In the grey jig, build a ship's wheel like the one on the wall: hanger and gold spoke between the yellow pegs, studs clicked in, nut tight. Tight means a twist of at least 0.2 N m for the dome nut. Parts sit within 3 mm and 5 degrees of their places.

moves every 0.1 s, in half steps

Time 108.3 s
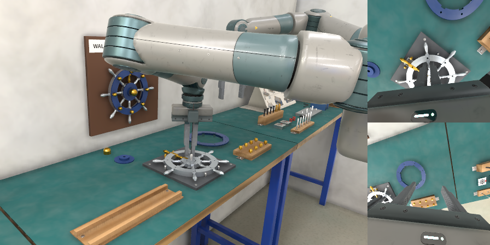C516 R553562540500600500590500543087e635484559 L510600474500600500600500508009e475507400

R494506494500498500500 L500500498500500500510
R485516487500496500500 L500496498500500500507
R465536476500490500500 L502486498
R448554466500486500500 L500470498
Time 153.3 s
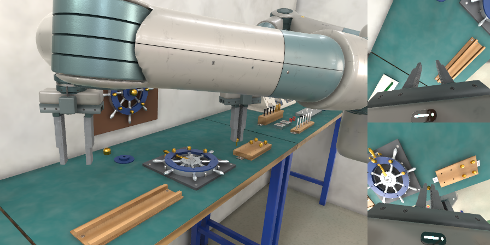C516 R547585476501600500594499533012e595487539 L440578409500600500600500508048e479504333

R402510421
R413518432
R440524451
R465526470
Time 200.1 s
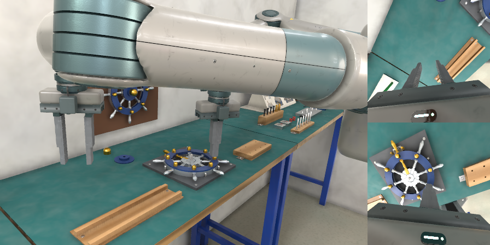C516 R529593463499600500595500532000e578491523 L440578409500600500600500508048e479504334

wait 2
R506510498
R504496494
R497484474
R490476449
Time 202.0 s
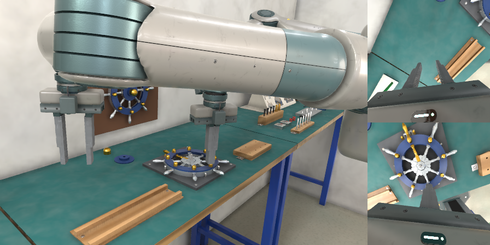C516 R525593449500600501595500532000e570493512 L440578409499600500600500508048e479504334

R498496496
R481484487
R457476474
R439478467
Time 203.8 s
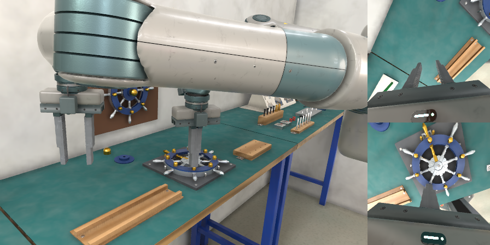C516 R512593443501600500595499532000e564497503 L440578409500600500600500508048e479504334

R465478510
R443476519
R431482525
R437500523
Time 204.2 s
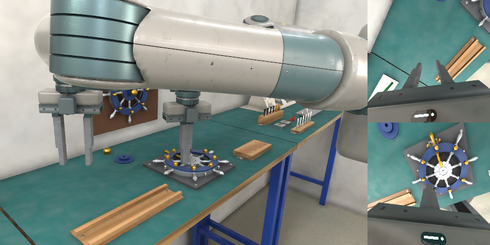C516 R504591445500600500595500532000e563498501 L440578409500600500600500508048e479504333

R455518516e483530473
R478530507e487526479
R492532502
R500526502
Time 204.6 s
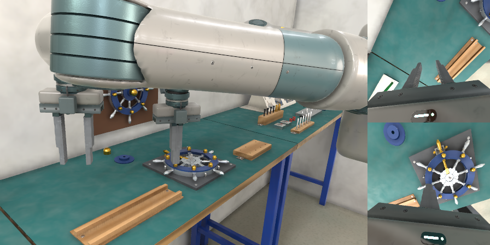C516 R498593447501600500595500532000e562501498 L440578409500600500600500508048e479504333

R500526502
hold
hold
hold
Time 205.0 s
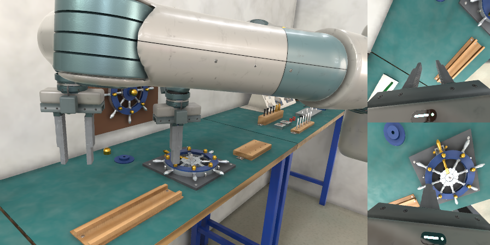C516 R499593447500600500595500532000e562501498 L440578409499600500600501508048e479504334

hold
R500514502 L503502512
R500500502 L507504528
R500480504 L513508557
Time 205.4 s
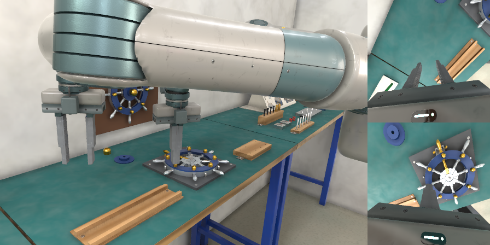C516 R499593447501600500595499532000e562501498 L441579412500600500600500508048e479504335

R502456504 L522510583
R510432508 L531512608
R519418513500500502540 L536514622e473490603
R531418525 L538518632
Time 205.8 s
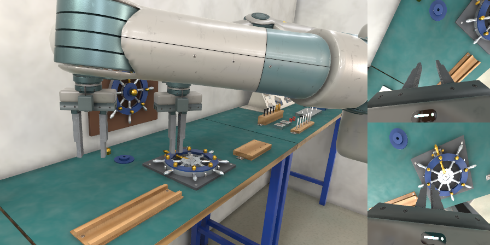C516 R499583448500600500595500532027e563496500 L445581428500600500600500508048e475503347

R542424538 L538522636
R554434555 L536524636
R567446565 L536526636
R580460578e560460583 L536530634e494512630
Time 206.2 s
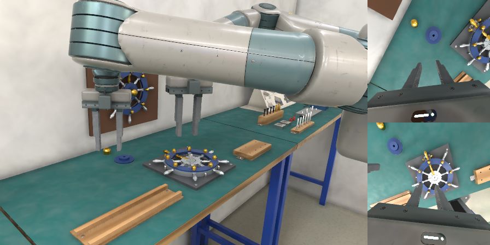C516 R508573457499600500595501532040e570487510 L450586450500600500600500508048e472503366

R590474588 L536538630e500514628
R598484595 L533550616e505524616
R602492599 L528558595
R603496601 L519558563
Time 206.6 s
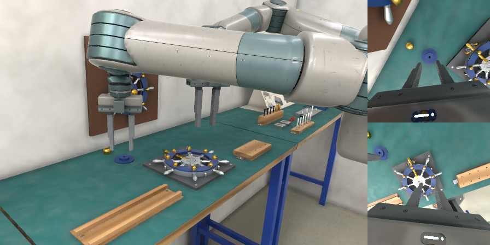C516 R523571472499600500595501532040e583482525 L455594468500600500600500508048e473506385

R603498603e594490594 L510546535
R603500603 L505530512
R603500601
R605500601 L504504500
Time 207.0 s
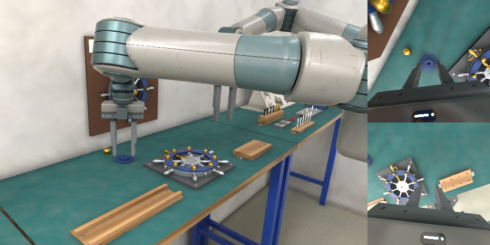C516 R539571488499600500595501532040e600480540 L456599471500600500600500508048e473509390

R603500603e617502575
R603498603
R603500601
R603504601
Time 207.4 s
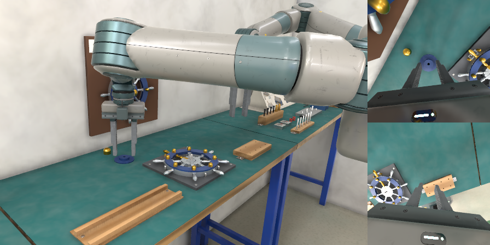C516 R554571503499600500595501532040e620480552 L456599471500600500600500507048e473509390

R601510601e626522552
R594520592e618524544
R582530580e602528535
R560536555
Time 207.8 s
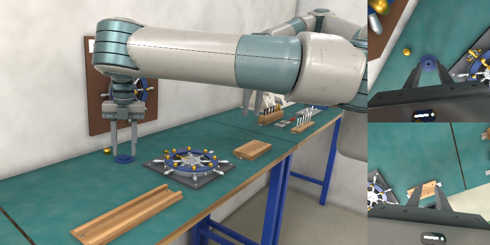C516 R570574520499600499595501532040e640484560 L456599471500600500600500507048e473509390

R537536532
R515526515
R506514504
hold
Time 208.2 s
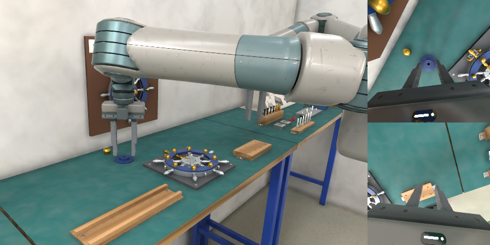C516 R573579522500600500595500532040e645487562 L456599471500600500600500508048e473509390

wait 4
R500498498 L500500498
hold
R500498498
R500498498 L500498498
hold
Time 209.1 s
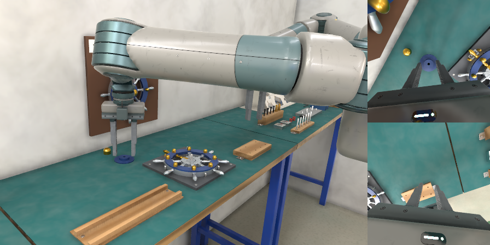C516 R573579522500600500595500532040e645487562 L456599471500600500600500507048e473509390

hold
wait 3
L502504498
L502510498
L502516498
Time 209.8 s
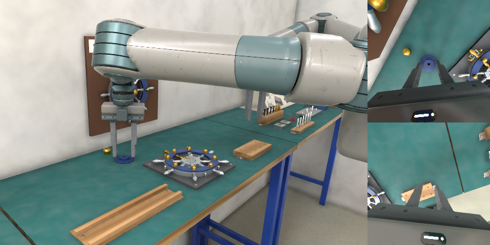C516 R573579522500600500595500532040e645487562 L456600471500600500600500508048e473510390

L502518500
hold
hold
hold
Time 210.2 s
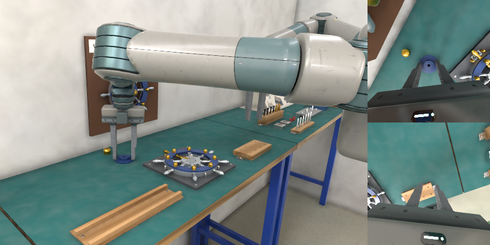C516 R573579522500600500595500532040e645487562 L456602471500600500600500508048e473511390

L502500498500500500460
L502498498500500500460
L502498498500500500460
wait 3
L502488498
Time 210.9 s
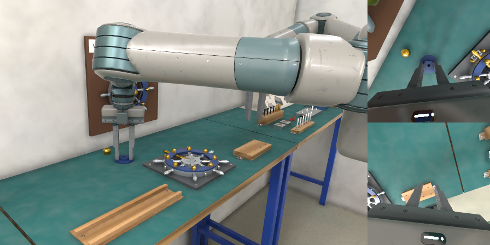C516 R573579522500600500595500532040e645487562 L456603471500600500600500507033e473511390

L504474498
L508454498
L514438497
L530430495
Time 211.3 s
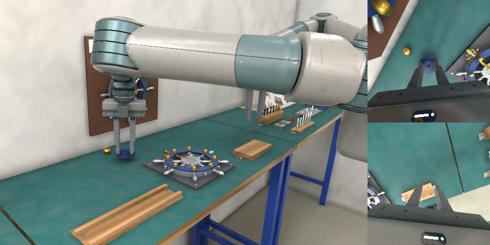C516 R573579522500600500595500532040e645487562 L457596471499600500600501507033e473509389

L548430492
L569438489e501464484
L587448484e503462486
L603460483
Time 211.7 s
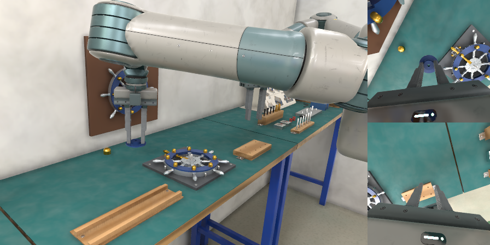C516 R573579522500600500595500532040e645487562 L468586469499600500600501508033e473502385

L615474479
L625484480
L631492478498502498500
L635498478e502490510
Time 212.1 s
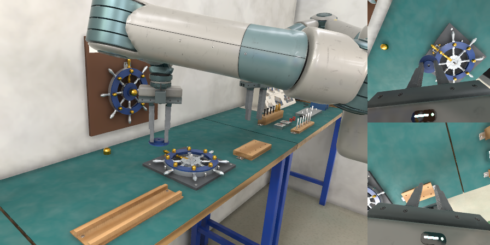C516 R573579522500600500595500532040e645488562 L485584466499600500600501507033e473499383

L635504476e503492520
L627514478e503496526
L613520481
L581526486
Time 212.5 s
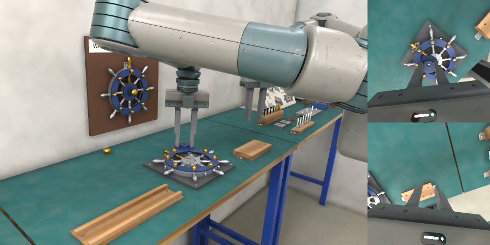C516 R573579522500600500595500532040e645487562 L507586462499600500600501507033e474498387

L551526490
L522520495
hold
hold
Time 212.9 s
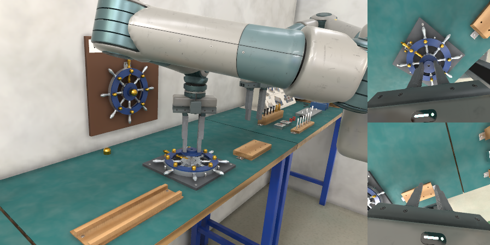C516 R573579522500600500595500532040e645487562 L511590462500600500600500507033e474500389

hold
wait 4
L502500498502500500500
L502504498
L502510498
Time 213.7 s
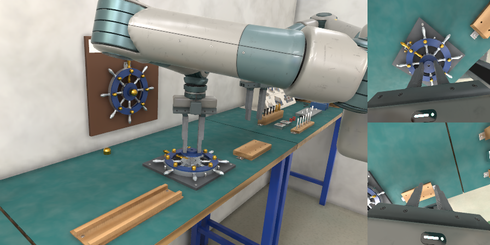C516 R573579522500600500595500532040e645487562 L511590462500600500600500507033e474500389

L500516498
L500522498
L500524500
L502522500
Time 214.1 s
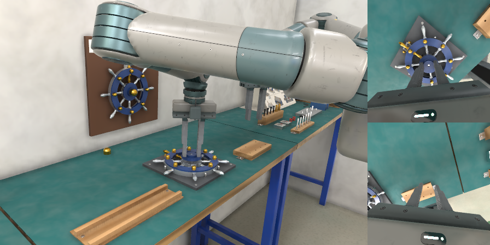C516 R573579522500600500595500532040e645487562 L511594462500600500600500507033e473502389

L502518500
L502512498
hold
hold
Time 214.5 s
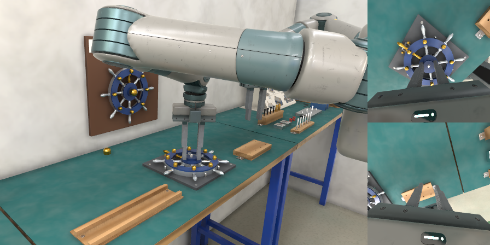C516 R573579522500600500595500532040e645487562 L511596462500600500600500507033e473504389

hold
L500498498500500500510
L500498500500500500509
hold
hold
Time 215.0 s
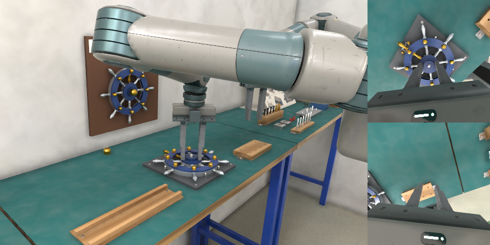C516 R573579522500600500595500532040e645487562 L511596462500600500600500507042e473504389

L502492498
L502480498
L494466500502498502500
L480454505502494502500
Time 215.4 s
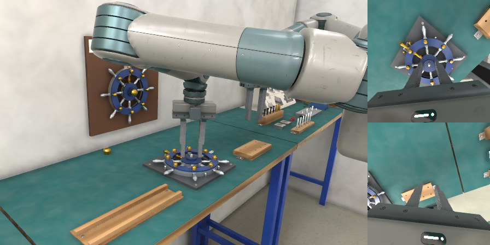C516 R573579522500600500595500532040e645487562 L511593462499600501600501507042e473503389

L457452512504488504500e501470482
L429458519508480506500
L407470526510472508496
L386480531512468511500
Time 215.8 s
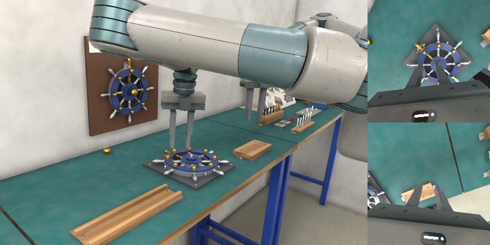C516 R573579522500600500595500532040e645488562 L499587465496600504598503518038e473499385

L376488534514464511500
L368494536516462511500e497508484
L366496536518462511500e497512486
L364496538518462511500e498510496
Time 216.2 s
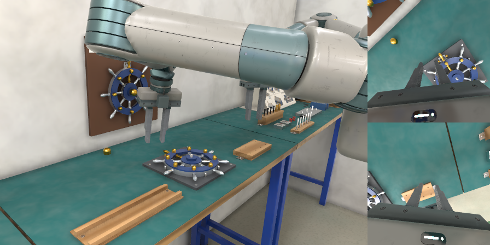C516 R573579522500600500595500532040e645487562 L478586472490599511592506539038e473500382

L364496538520462511500e498514500
L364496538520462509500e498520504
L364502536520462509500e498524508
L364508538522462509500e499526518
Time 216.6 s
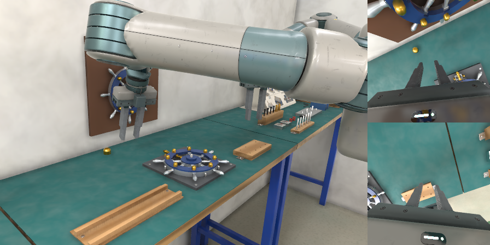C516 R573579522500600500595500532040e645487562 L456586478482597518582504558038e472503382

L376522534520466507500
L395542529518470507500
L425550521514478505500
L455548512
